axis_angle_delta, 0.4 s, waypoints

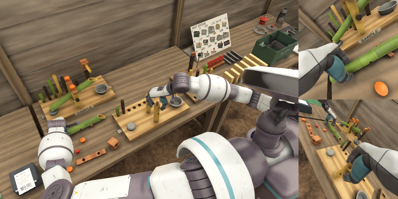R 596 77 968, 1 -1 -100, 75 66 0, 45, tips 21 26 153, 30 91 155, 5 91 154. L 731 615 813, 1 -1 -100, -98 -17 -1, 33, tips 21 -29 153, 29 -82 155, 6 -83 154. Base. Camera -144 451 1985, 60 -26 -76, -39 -92 1

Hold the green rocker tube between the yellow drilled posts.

right position: 0.0 -0.1 4.8; rotation: 0.14 -0.02 -0.99 0.1; gripper: 4.4; thumb: 0.0 -0.1 0.0; index: 0.0 0.0 0.0; middle: 0.0 0.1 0.0
left position: -0.1 -0.3 3.4; rotation: -0.90 -0.44 0.01 0.5; gripper: 1.8; thumb: 0.2 -2.5 -0.7; index: 0.0 1.6 -0.5; middle: 0.0 0.9 -0.3
base: 0.0 0.0 0.0
